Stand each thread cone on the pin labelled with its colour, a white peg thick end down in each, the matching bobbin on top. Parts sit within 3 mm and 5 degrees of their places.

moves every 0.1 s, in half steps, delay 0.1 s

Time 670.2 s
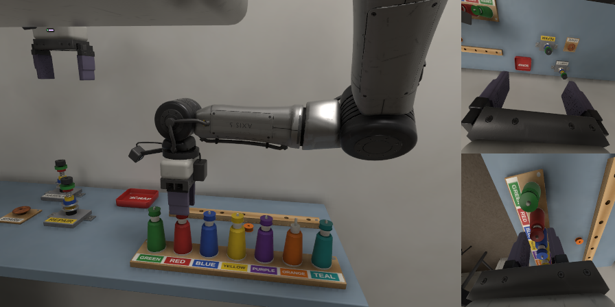C516 R476567384500600501512499599033e554517359 L407506415500600500402500520094e333464381

R561492547
R575516558498502499503
R580534561
R579546560
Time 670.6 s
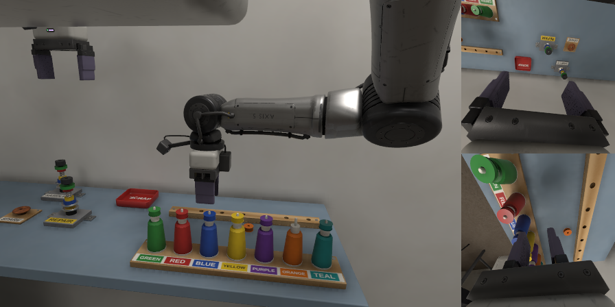C516 R490567394500600500513500599034e562512360 L407507415500600500402500520094e333465381

R575552558
R572556556
R564556549
R551554539
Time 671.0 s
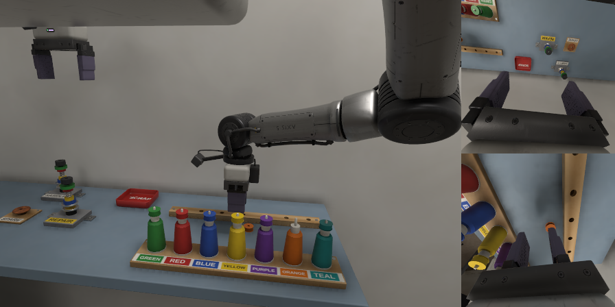C516 R506579407500600500513500599036e567510358 L407506415500600500402500520094e333464381

R533544524500500500500
R515532511
R503518502
hold
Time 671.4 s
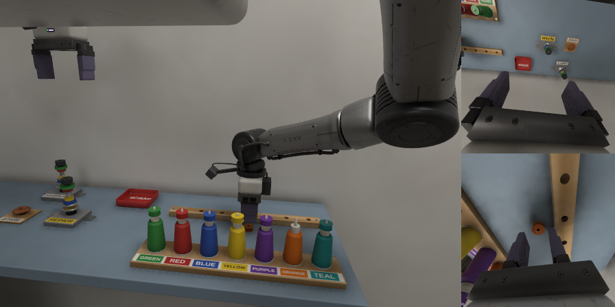C516 R512587411500600499513500599036e566511357 L407506415500600500402500520094e333464381

hold
hold
R499512502
R499526502500498500500
R497532501
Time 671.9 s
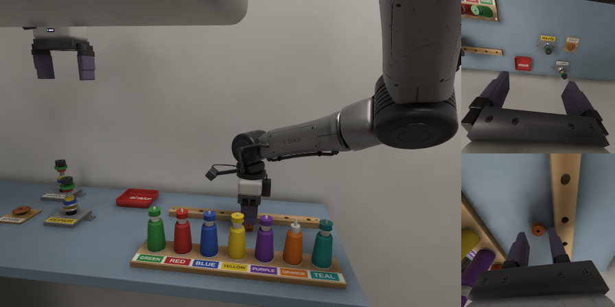C516 R512589411500600500513500599036e565512357 L407506415500600500402500520094e333464381

R500528500502500501483
R500518500
R500510500500500500500
hold
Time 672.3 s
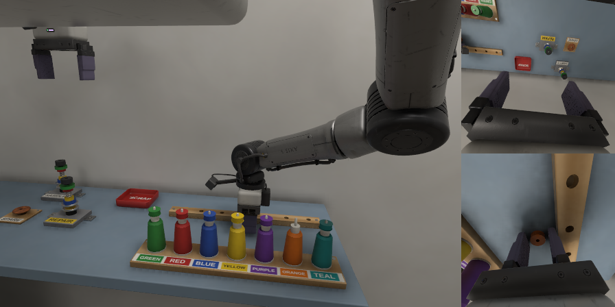C516 R512594411500600500512500599031e563514357 L407507415500600500402500520094e333465381

hold
hold
R500502500500500500494
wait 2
R502486497500494500500
R506470490500488500500
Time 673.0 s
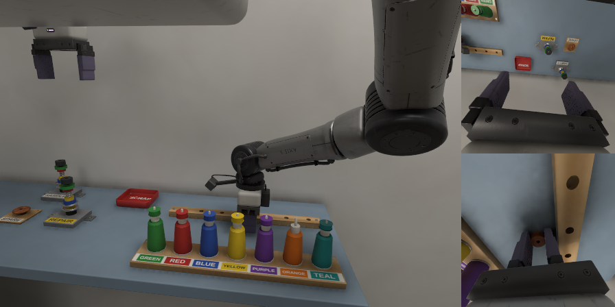C516 R512595411500600500512500599024e562514357 L407507415500600500402500520094e333465381

R516456477500478500500
R522450462500470500500
R527448453500466500500
R528450452498464499500
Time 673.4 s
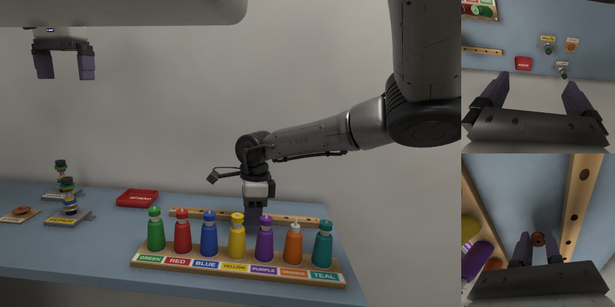C516 R515586406500600501496499600024e571509355 L407506415500600500402500520094e333464381

R530452448498464499500
R530454448500464500500
R531456446497464501500
R531458446497464501500
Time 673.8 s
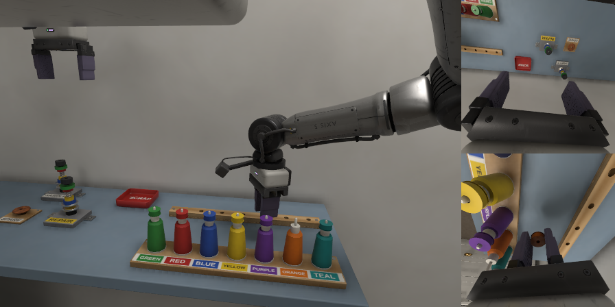C516 R521575395500600501470499595024e583502349 L407506415500600500402500520094e333464381

R531458446500464500500
R532462445500466500500
R530468448498472499500
R526478455498482499500
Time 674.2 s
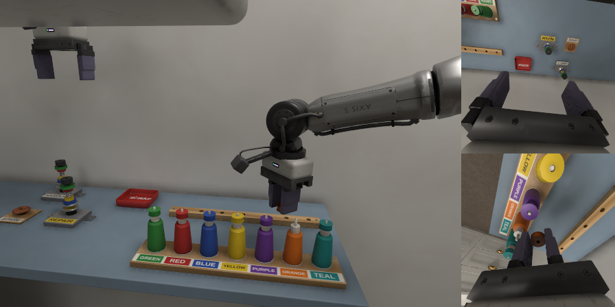C516 R528566383500600501445500584024e594494342 L407507415500600500402500520094e333464381

R517494471500492500500
R509508484500498500500
R503510495
R500506500
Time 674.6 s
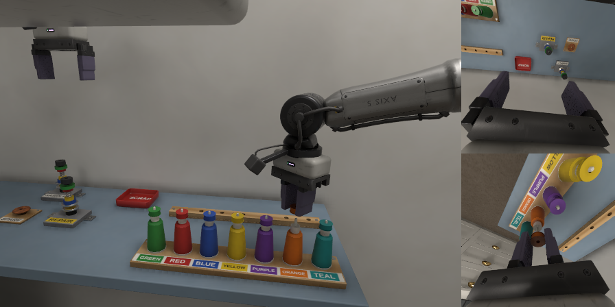C516 R532564376500600500438500579024e598491336 L407507415500600500402500520094e333465381

hold
hold
hold
R502506501
R502512501
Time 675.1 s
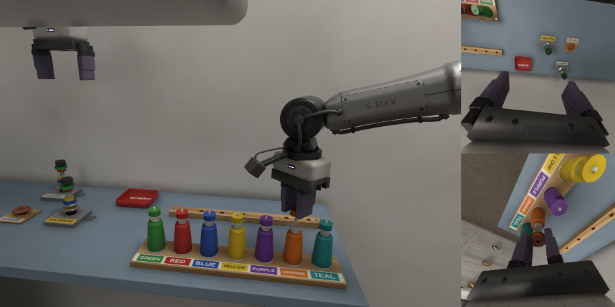C516 R532565376500600500438500579024e598492336 L407506415500600500402500520094e333464381

R500516500
R500516500
R500518500
R500518500
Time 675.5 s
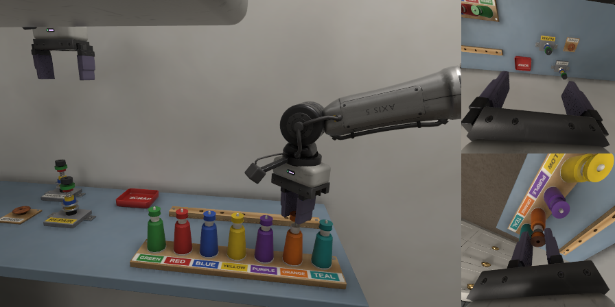C516 R532568376500600500438500579024e597493336 L407506415500600500402500520094e333465381

R500514500
R500508500
R500504500
hold
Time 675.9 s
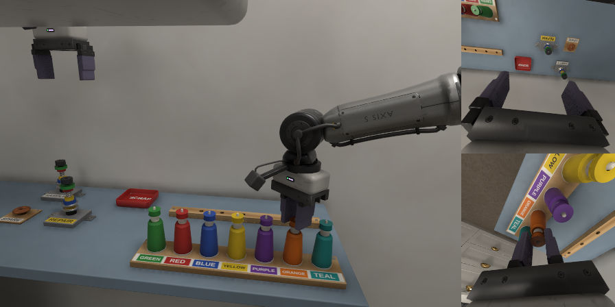C516 R532571377500600500438500579024e596494336 L407506415500600500402500520094e333464381

hold
R500500500500500500510
R500500500500500500509
hold
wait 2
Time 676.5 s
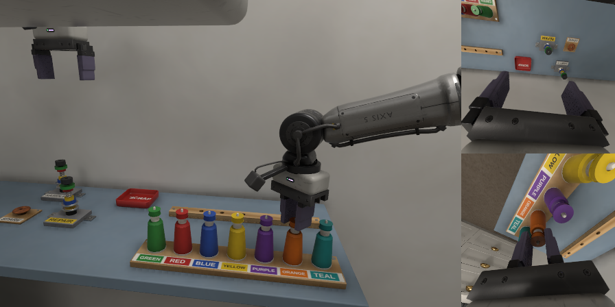C516 R532571376500600500438500579028e596494336 L407507415500600500402500520094e333465381

hold
R500494500
R500482500
R497468498500496500500
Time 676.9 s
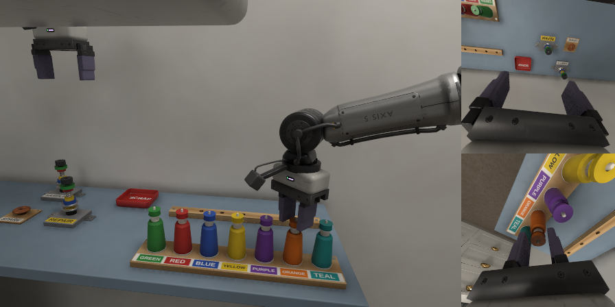C516 R532570376500600500438500579033e596494336 L407506415500600500402500520094e333465381

R490456497500488500500
R480446491500480500540
R467438485500472500540
R458436480500466500540
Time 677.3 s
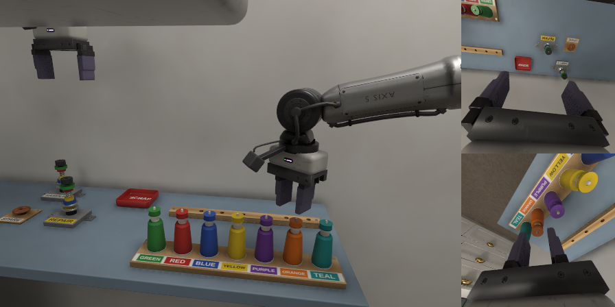C516 R529560375500600500430500572033e598491337 L407506415500600500402500520094e333464381

R455438478499464502540
R453438477497464501540
R450440478498466499532e480484546
R449440477500466500500e476484549
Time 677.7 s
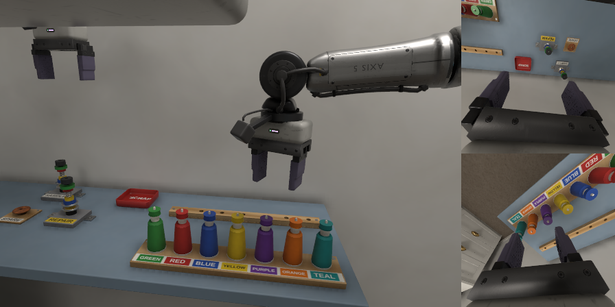C516 R519546370500600500414500550061e596487343 L407507415500600500402500520094e333465381

R450442475500464500500e472488548
R450444475500466500500e468488551
R449448477500470500500
R456460479500480500500
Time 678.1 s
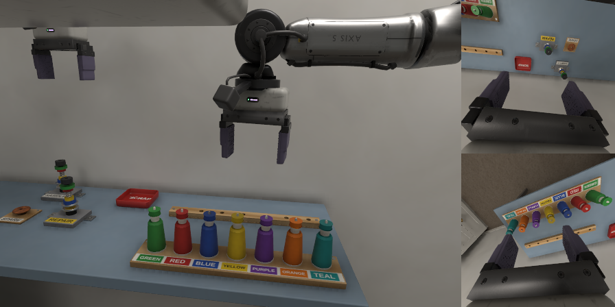C516 R508533365500600500404500527080e590484354 L407506415500600500402500520094e333465381

R470478485
R482490492499498502500
R492496498
hold
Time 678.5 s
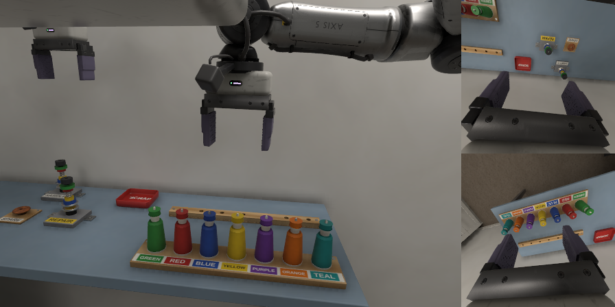C516 R502529362500600500402500520080e584484361 L407506415500600500402500520094e333465381

hold
hold
hold
hold
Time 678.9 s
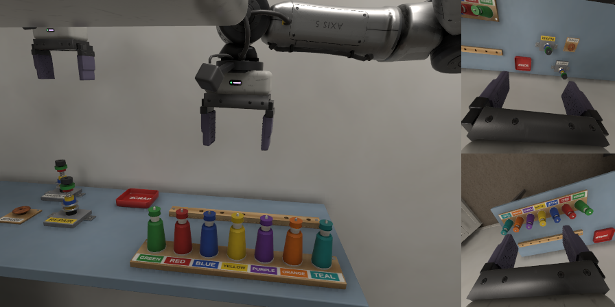C516 R502529362499600500402499520080e584484361 L407506415500600500402500520094e333465381

hold
hold
hold
hold
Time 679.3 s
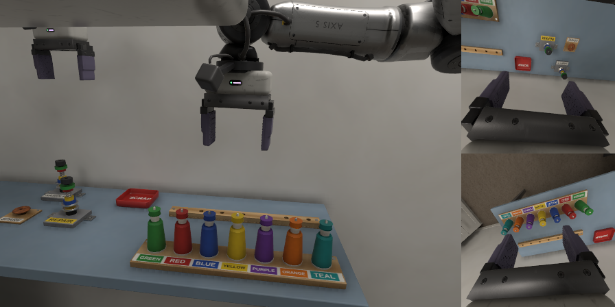C516 R502529362499600500402499520080e584484361 L407507415500600500402500520094e333465381

done
